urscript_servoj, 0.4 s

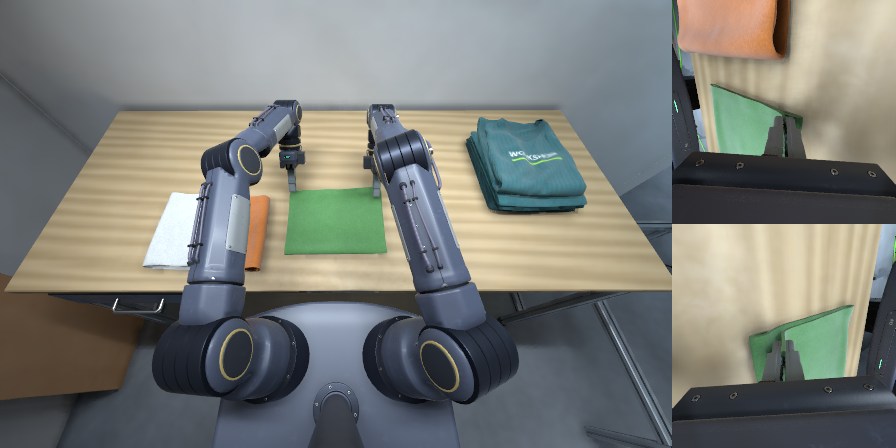R joints -18 80 -41 42 22 103 -91, 534 -129 834, -59 0 -81, -81 0 59, 3. L joints -2 81 7 30 -20 108 -77, 555 141 832, -59 0 -81, 81 0 -59, 3. Torso joints 499. Base. Head 0 60. Camera 42 0 1496, 49 0 -87, 0 -100 0
servoj([-0.3197, 1.3992, -0.7153, 0.7261, 0.3784, 1.7929, -1.5913]) # right
rq_move(248) # right
servoj([-0.0405, 1.4061, 0.1204, 0.5265, -0.3514, 1.8860, -1.3447]) # left
rq_move(249) # left
set_torso([0.499])
set_base([0.000, 0.000, 0.0000])
set_head([-0.0004, 1.0509])

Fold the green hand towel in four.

servoj([-0.4584, 1.2416, -0.7651, 1.0267, 0.3765, 1.6432, -1.6390]) # right
rq_move(255) # right
servoj([-0.0466, 1.1625, 0.1347, 0.9073, -0.3399, 1.7025, -1.2640]) # left
rq_move(255) # left
